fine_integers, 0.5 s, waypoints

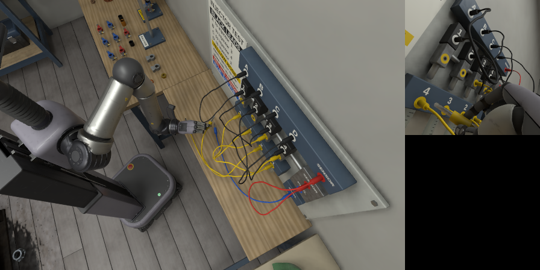R 436 -317 962, 66 -55 -52, 6 -65 76, 3, tips 13 29 104, 14 51 105, 6 37 54, -8 36 48. Base. Camera 174 -617 1819, 24 31 -92, 66 -75 -8
43595,-31686,96227,21772,4374,7905,280,1334,2866,10384,1354,5090,10483,570,3722,5382,-835,3599,4820,0,0,0

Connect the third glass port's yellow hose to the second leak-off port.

42582,-39344,97552,19333,1971,5164,0,1338,3375,10245,1432,4541,10310,566,3682,5329,-829,3527,4748,16,-2,-1
